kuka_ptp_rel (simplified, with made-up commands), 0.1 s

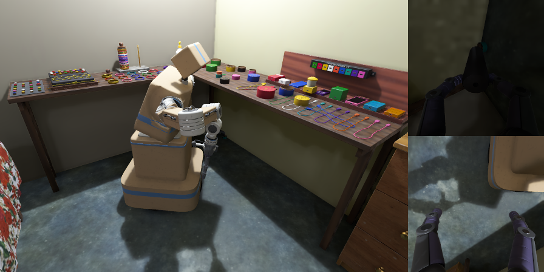R joints 148 61 -117 145 -80 19 81, 299 -338 458, -14 0 -99, 0 100 0, 126, tips 0 -74 146, 0 74 147. L joints 19 6 21 63 37 -14 23, 337 640 150, 28 80 -52, -29 -45 -85, 43, tips 0 30 146, 0 -29 146. Torso joints 8. Base. Camera 353 -1242 1142, -6 87 -49, 100 9 3

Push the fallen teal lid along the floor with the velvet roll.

R: PTP_REL {A1 0.07, A2 0.14, A3 0.01, A4 0.09, A5 -0.06, A6 0.04, A7 -0.04}
L: PTP_REL {A1 -0.02, A2 -0.01, A3 -0.01, A4 0.06, A5 0.02, A6 -0.01, A7 -0.02}
L: GRIP(27.8)
SET_base({forward 0.2, left 1.0, turn_left -0.01})
